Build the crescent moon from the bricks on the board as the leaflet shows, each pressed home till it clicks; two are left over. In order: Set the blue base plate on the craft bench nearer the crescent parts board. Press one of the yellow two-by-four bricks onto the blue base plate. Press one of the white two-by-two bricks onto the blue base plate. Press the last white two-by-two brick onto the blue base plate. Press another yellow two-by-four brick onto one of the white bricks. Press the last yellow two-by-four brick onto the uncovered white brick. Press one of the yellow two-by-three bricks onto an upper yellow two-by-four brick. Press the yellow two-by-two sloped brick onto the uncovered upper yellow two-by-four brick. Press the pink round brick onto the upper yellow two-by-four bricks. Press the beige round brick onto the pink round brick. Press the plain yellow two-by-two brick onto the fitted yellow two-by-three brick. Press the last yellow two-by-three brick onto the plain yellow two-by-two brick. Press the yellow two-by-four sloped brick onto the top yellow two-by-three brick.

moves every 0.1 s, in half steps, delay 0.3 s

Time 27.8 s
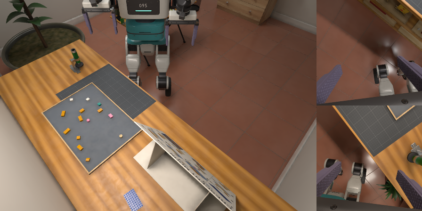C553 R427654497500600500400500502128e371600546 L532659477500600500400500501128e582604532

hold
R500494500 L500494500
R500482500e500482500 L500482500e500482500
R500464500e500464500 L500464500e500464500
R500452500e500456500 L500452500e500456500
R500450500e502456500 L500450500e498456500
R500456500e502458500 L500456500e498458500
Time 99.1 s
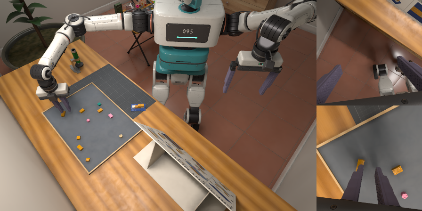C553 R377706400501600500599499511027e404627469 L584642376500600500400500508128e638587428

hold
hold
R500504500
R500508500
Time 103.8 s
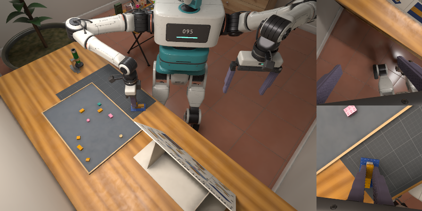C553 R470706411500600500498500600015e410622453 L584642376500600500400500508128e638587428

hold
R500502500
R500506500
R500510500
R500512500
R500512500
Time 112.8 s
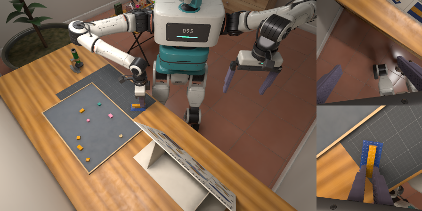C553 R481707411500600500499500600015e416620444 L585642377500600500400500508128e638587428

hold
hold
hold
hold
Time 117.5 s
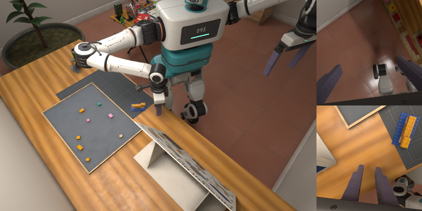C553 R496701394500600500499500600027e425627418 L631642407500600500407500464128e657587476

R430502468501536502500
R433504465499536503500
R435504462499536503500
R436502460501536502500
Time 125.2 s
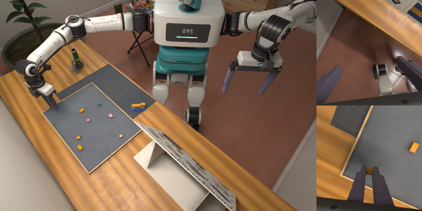C553 R372700402500600500587500450015e403627471 L584642376500600500400500508128e638587428

R604498507500532497500
R604498507501532499500
R604498510501530499500
R604498510500530497500
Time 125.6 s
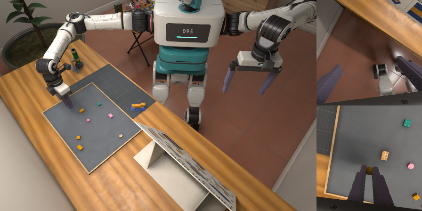C553 R393699404499600499573500432015e402629479 L584642376500600500400500508128e638587428

R602498509500532497500
R604498507501532499500
R604498507501532499500
R602498509501532499500
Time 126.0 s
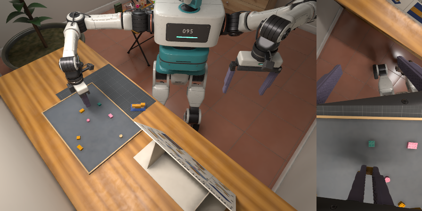C553 R418699406499600499553500415015e402629480 L584642376500600500400500508128e638587428

R602498509500532497500
R602498509500530497500
R602498509501530499500e513482447
R601498508501532499500e517478440
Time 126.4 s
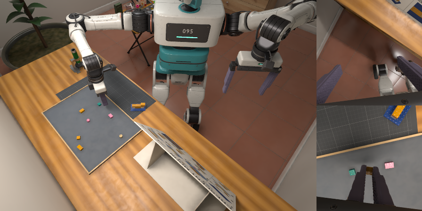C553 R441698408499600499531500405015e403628474 L584642376500600500400500508128e638587428

R595502505500530497500e521484438
R585508507500526497500e521490444
R558514504500520497500e518494459
R530514503500514500500
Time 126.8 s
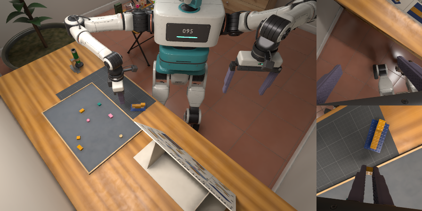C553 R460698410499600500512500401015e406624461 L584641376500600500400500508128e638586427

R513510501
hold
R500500500
hold
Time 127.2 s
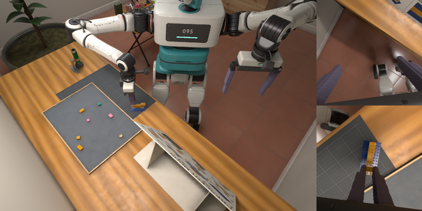C553 R469701411500600500501500400015e409623455 L584642376500600500400500508128e638587428

hold
R497500500
R494504500
R494508500
R497512500
R500514500
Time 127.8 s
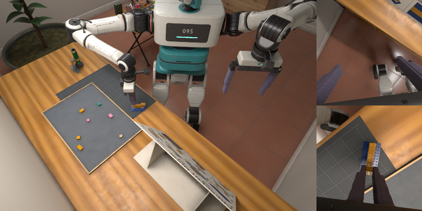C553 R469701411500600500501500400015e409624455 L584642376500600500400500508128e638587428

R500516500
R500516500
R500514500
R500508500
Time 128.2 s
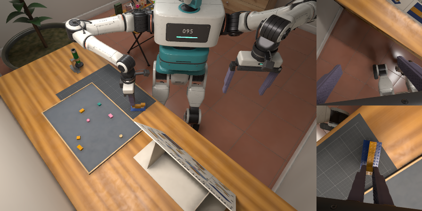C553 R468704411500600500501500400015e409625455 L584642376500600500400500508128e638587428

hold
hold
R503508500
R503514500
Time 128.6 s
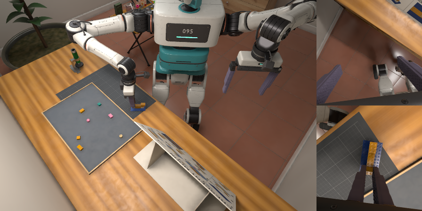C553 R468706411500600500501500400015e409625455 L584642376500600500400500508128e638587428

R500516500
R500518500
R499518501
hold
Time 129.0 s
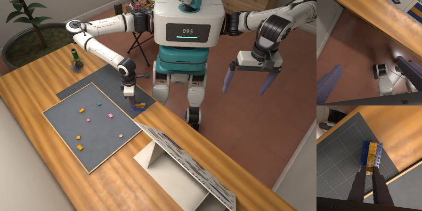C553 R468707411499600500501500400015e409626454 L584641376500600500400500508128e638587428

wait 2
R499512501
R500506500
R500502500
R500500500500500500512
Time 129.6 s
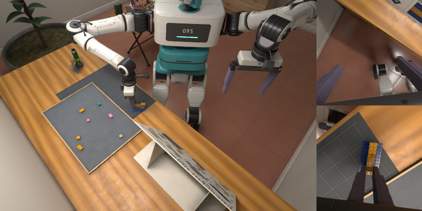C553 R468707411500600500501500400015e409626455 L584642376500600500400500508128e638587428

hold
hold
hold
hold
hold
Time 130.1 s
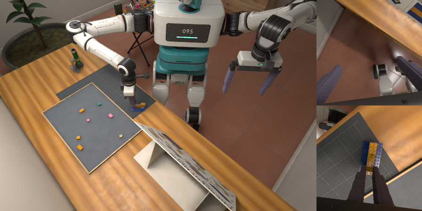C553 R468707411500600500501500400023e409626455 L584642376500600500400500508128e638587428

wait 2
R497486500
R491474498500496500500
R473474489500484500500
R452480481500470500500
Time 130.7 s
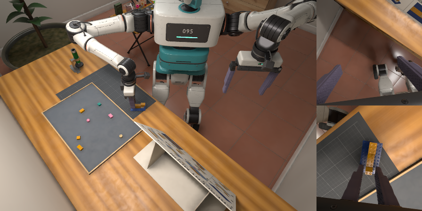C553 R468707411500600500501500400027e409626455 L584642376500600500400500508128e638587428

R442490477500464500500
R438498476501464501500
R438502476501464501500
R439502475500462500500
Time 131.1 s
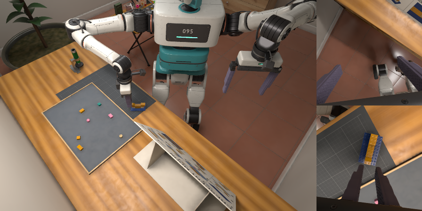C553 R461702408500600500517500401027e407625461 L584642376500600500400500508128e638587428

R438502476500462500500
R438504476499464501500e496498513
R438504476499464501500e498498509
R439502475500462500500e499500504
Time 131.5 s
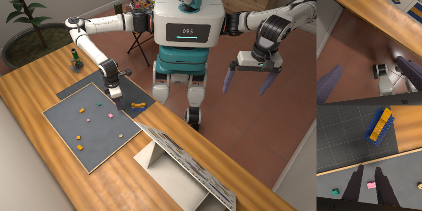C553 R446702402500600501547500412027e405627464 L584642376500600500400500508128e638587428

R441504476500462500500e500502500
R439504475499464501500e500502500
R438504476499464501500e500500500
R438506476499462501500
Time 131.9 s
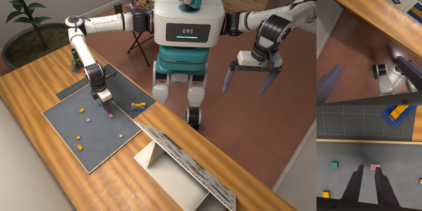C553 R434703397500600501567500426027e405627466 L584642376500600500400500508128e638587428

R441510476500462500500
R445512477500464500500
R458514484499472501500
R474514490499482501500
